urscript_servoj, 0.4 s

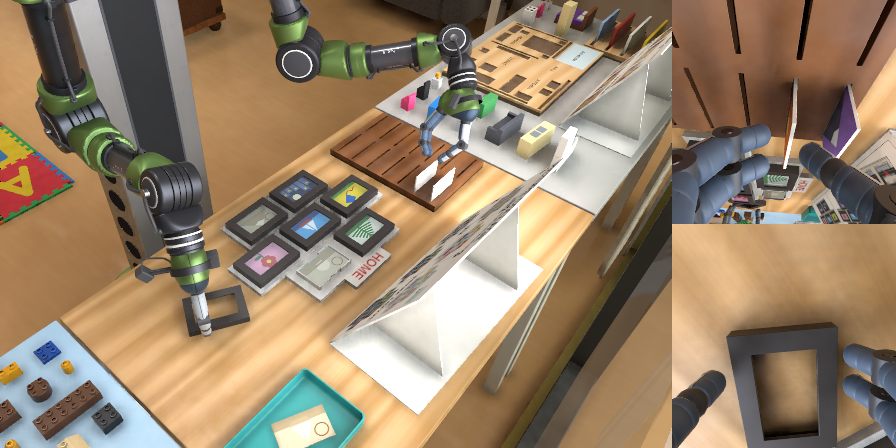R joints 7 -18 123 -16 -70 -154, 396 -286 31, -2 3 -100, -84 53 3, 80, tips 0 -49 146, 12 48 147, -12 48 147. L joints 30 8 97 -134 83 -16, 517 307 81, -3 -57 -82, 100 -5 -1, 19, tips 0 19 146, 12 -18 147, -12 -17 146. Torso joints 592. Base. Camera 924 -625 839, -41 57 -71, 79 61 4
servoj([0.1277, -0.3129, 2.1424, -0.2741, -1.2176, -2.6868]) # right
rq_move(94) # right
set_thumb([0.000, -0.049, 0.146]) # right
set_index([0.012, 0.048, 0.147]) # right
set_middle([-0.012, 0.048, 0.147]) # right
servoj([0.5269, 0.1455, 1.7009, -2.3360, 1.4568, -0.2760]) # left
rq_move(216) # left
set_thumb([0.000, 0.019, 0.146]) # left
set_index([0.012, -0.018, 0.147]) # left
set_middle([-0.012, -0.017, 0.146]) # left
set_torso([0.592])
set_base([0.000, 0.000, 0.0000])

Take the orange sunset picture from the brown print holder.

servoj([-0.0449, -0.2311, 2.1976, -0.2904, -1.3613, -2.6835]) # right
set_middle([-0.012, 0.047, 0.147]) # right
servoj([0.5222, 0.1420, 1.6237, -2.3338, 1.3930, -0.3351]) # left
set_middle([-0.012, -0.016, 0.146]) # left
set_base([0.000, 0.000, 0.0001])
